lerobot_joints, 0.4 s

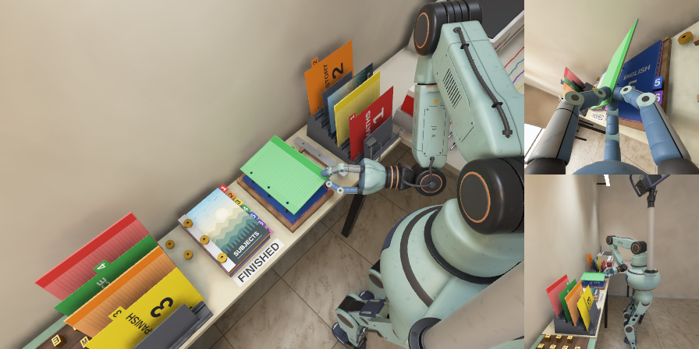R joints 43 73 142 98 94 -44, 318 15 101, 78 62 -8, 1 -15 -99, 0, tips 0 -9 145, 6 4 145, -4 4 145. Torso joints 316. Base. Camera 59 434 803, 45 -35 -82, -68 -73 -6
{"j1.pos": 43.3, "j2.pos": 72.7, "j3.pos": 141.5, "j4.pos": 97.6, "j5.pos": 93.6, "j6.pos": -43.6, "grip.pos": 0, "thumb_x.pos": 0.0, "thumb_y.pos": -8.7, "thumb_z.pos": 145.4, "index_x.pos": 5.5, "index_y.pos": 4.4, "index_z.pos": 144.7, "middle_x.pos": -4.0, "middle_y.pos": 4.5, "middle_z.pos": 144.9, "t1.pos": 316.5, "forward.pos": 0.0, "left.pos": 0.0, "turn_left.pos": 0.0}

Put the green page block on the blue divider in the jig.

{"j1.pos": 43.0, "j2.pos": 76.3, "j3.pos": 139.7, "j4.pos": 98.1, "j5.pos": 95.6, "j6.pos": -44.3, "grip.pos": 29, "thumb_x.pos": 0.0, "thumb_y.pos": 21.6, "thumb_z.pos": 123.3, "index_x.pos": -27.5, "index_y.pos": -16.2, "index_z.pos": 110.3, "middle_x.pos": 28.8, "middle_y.pos": -16.6, "middle_z.pos": 109.9, "t1.pos": 316.5, "forward.pos": 0.1, "left.pos": 0.0, "turn_left.pos": 0.0}
